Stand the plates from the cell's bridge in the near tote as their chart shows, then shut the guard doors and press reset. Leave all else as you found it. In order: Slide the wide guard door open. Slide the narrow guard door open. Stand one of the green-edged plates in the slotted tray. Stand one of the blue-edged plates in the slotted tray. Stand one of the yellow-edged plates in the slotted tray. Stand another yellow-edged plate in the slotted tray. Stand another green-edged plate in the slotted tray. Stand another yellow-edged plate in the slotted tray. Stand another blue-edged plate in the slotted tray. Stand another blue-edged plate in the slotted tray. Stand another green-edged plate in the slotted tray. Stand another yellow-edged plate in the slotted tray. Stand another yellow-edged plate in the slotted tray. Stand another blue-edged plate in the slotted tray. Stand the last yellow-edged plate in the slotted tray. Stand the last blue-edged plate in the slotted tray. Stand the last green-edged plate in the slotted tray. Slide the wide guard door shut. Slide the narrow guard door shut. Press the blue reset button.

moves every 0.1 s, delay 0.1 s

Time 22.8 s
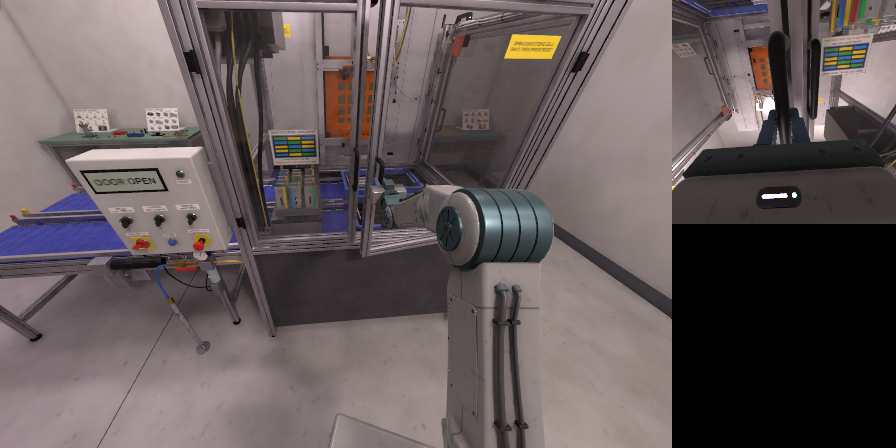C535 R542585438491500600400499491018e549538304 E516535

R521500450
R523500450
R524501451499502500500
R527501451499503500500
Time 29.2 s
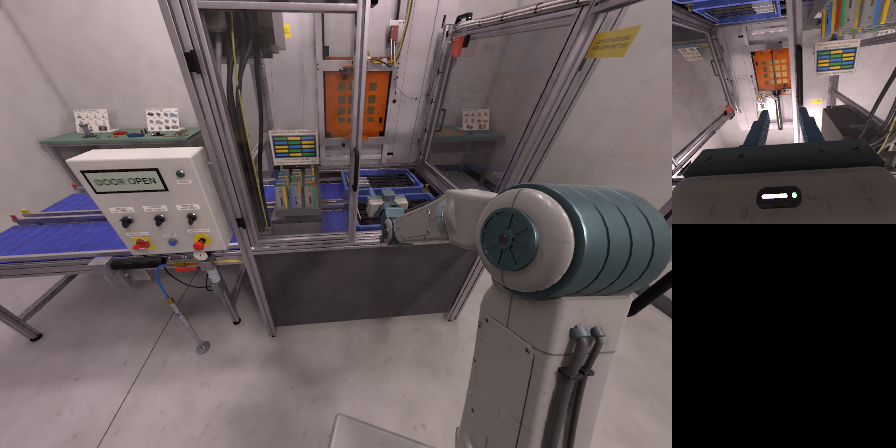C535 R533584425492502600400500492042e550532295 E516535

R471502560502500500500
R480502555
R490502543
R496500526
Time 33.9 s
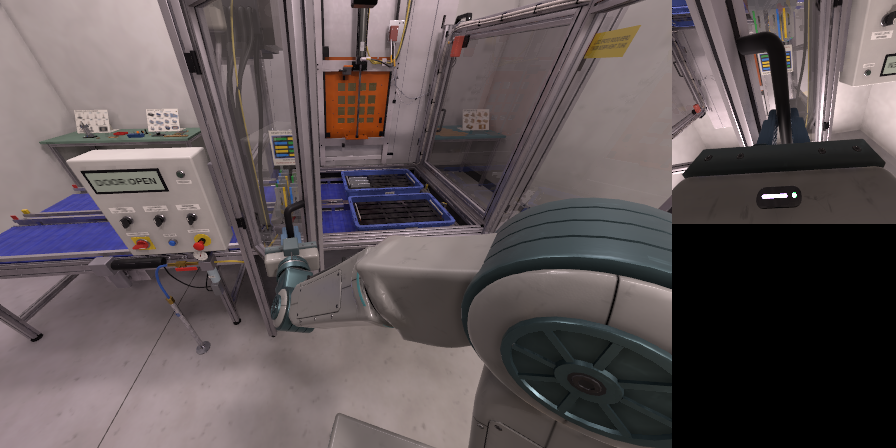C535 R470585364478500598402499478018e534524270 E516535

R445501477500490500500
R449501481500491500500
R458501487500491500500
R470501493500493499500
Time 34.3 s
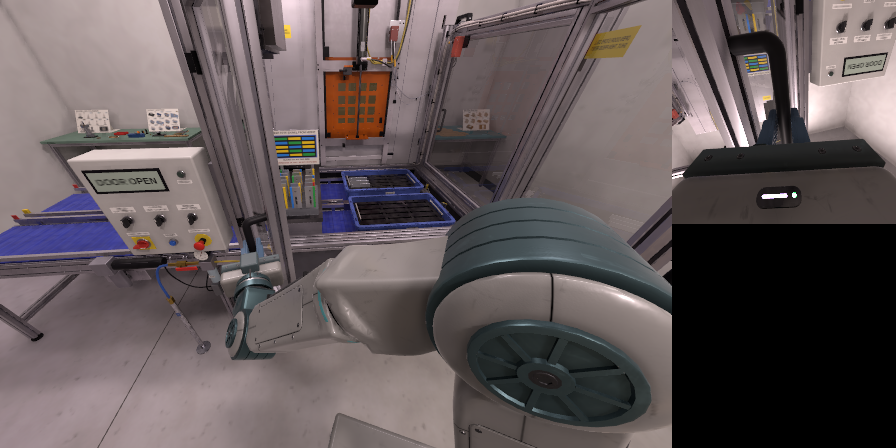C535 R450585353468500595405499468018e528526272 E516535

R485501499
hold
hold
hold
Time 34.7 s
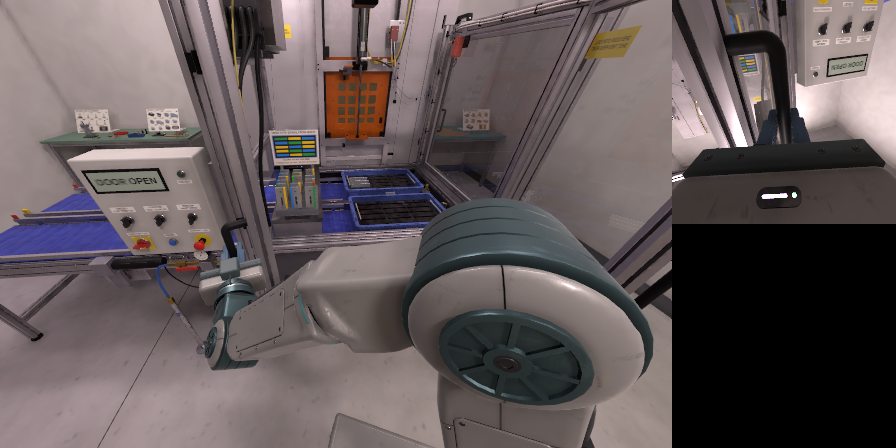C535 R442585349463499593407500463018e526526274 E516535

R498501505499499499524
R498501504
R498501504
R499501501500499500500
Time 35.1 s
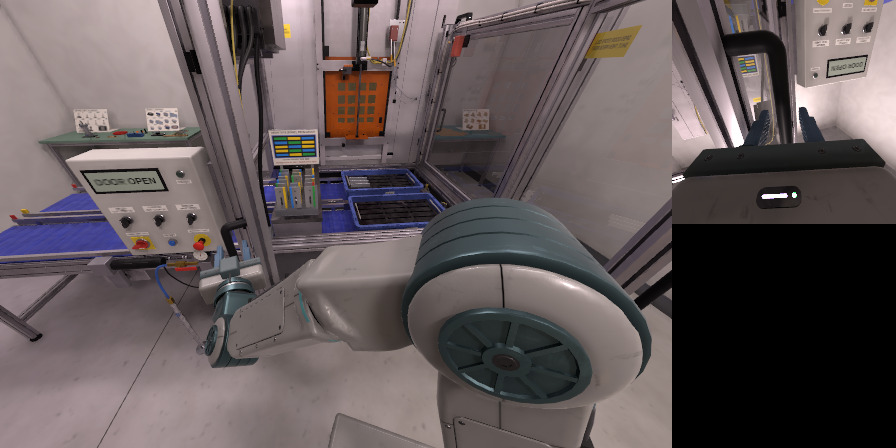C535 R442585350463500593407500463042e526526274 E516535

R504498491498499500500
R510495476495500498500
R522490462492501497500
R534487457490503496500
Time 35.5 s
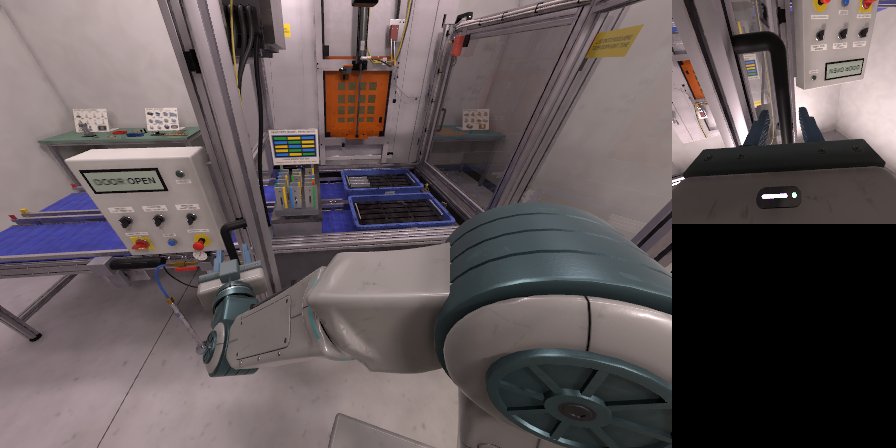C535 R445584344462505592407500462042e529525269 E516535

R547489472491506497500
R557493497494510498500
R563496519497512499500
R564498529499513500500
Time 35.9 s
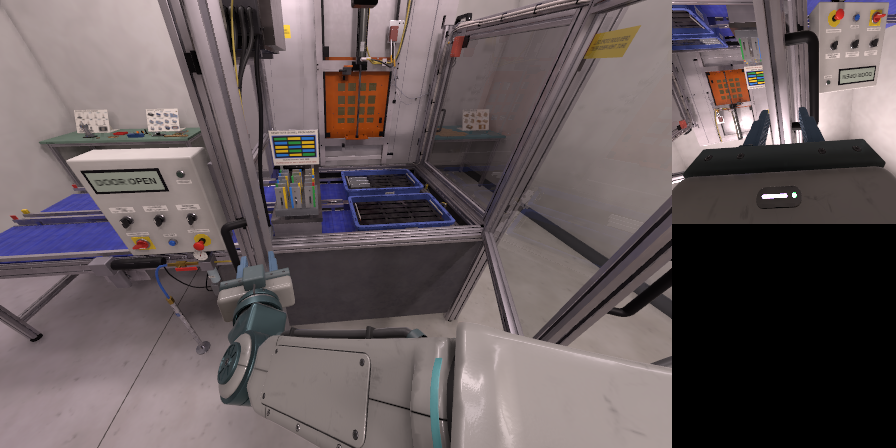C535 R468580338474516595403500474042e546522243 E516535

R563499531500512500500
R560500533500511500500
R558501537501510500500
R557502539502509500500
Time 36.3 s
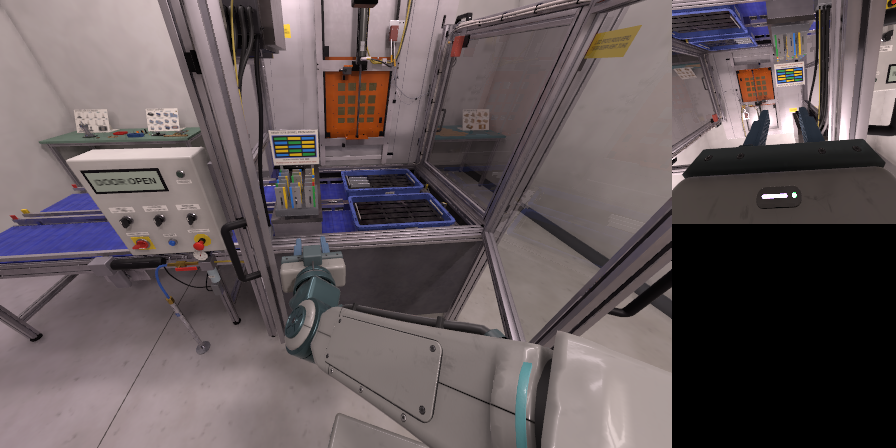C535 R491580350488516598401500488042e549522238 E516535

R556504540503508500500
R556503539503508500500
R556504538503508500500
R558503535503507500500
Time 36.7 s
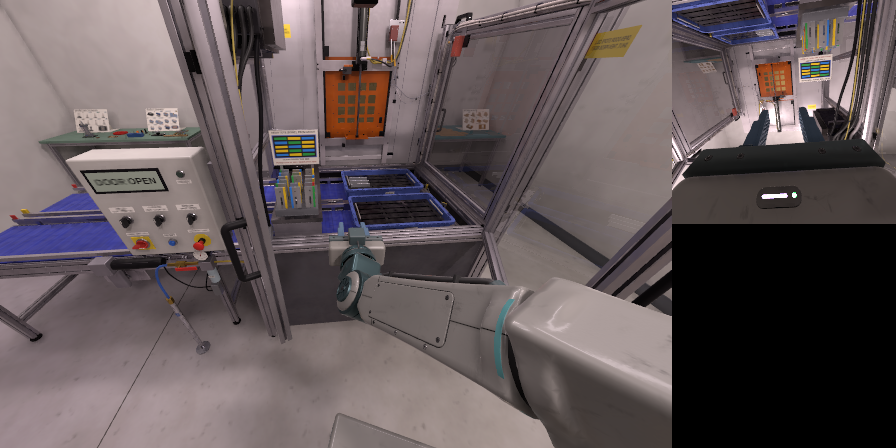C535 R515581366500512599400500500042e547522243 E516535

R560504531503507499500
R562503527503507499500
R563503523503506500500
R565502519503506500500
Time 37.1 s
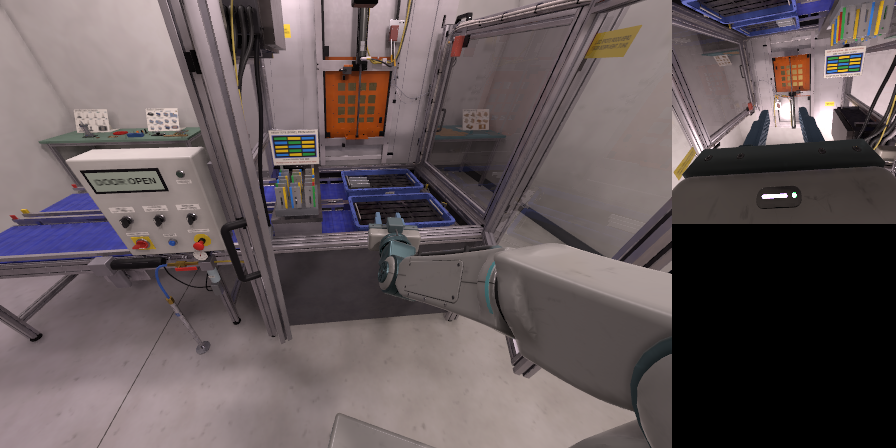C535 R543583380510507599400500510042e547521255 E516535

R566503516503506499500
R566503514502506499500
R566502513502506499500
R566502513502506500500
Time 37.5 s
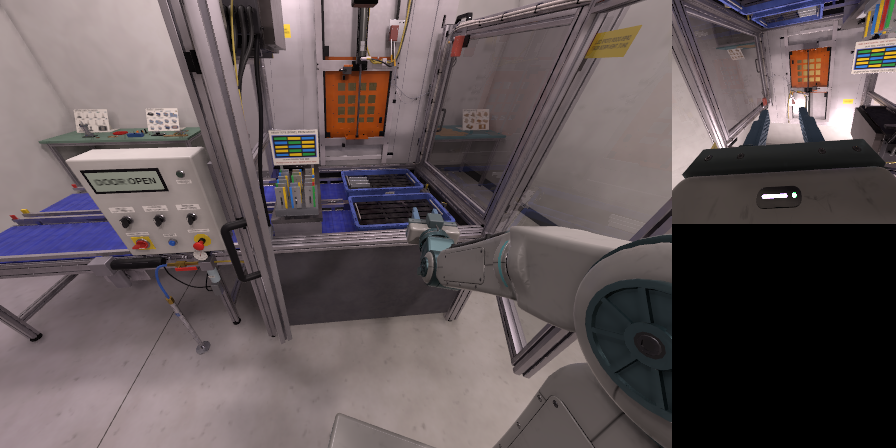C535 R567584386517504598401500517042e548522261 E516535

R565503513502506500500
R564503513502506499500
R556502511502505499500
R544501508502504500500
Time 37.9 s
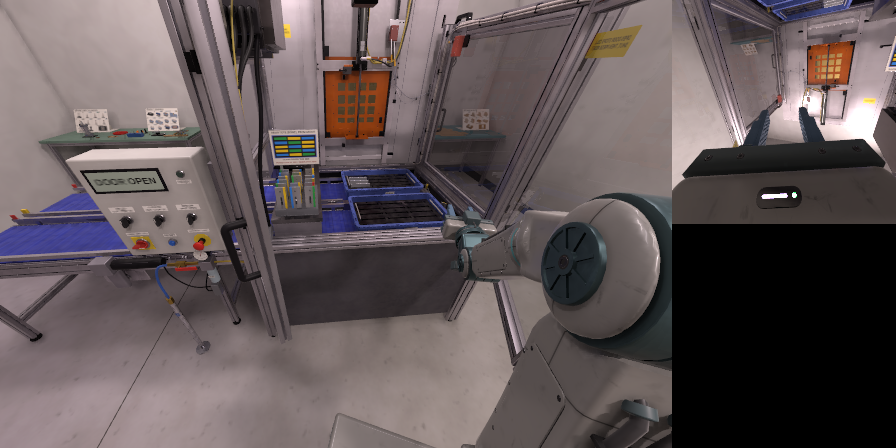C535 R597585392526501597403500526042e553525276 E516535

R527500504
R511500502
R502500500
hold
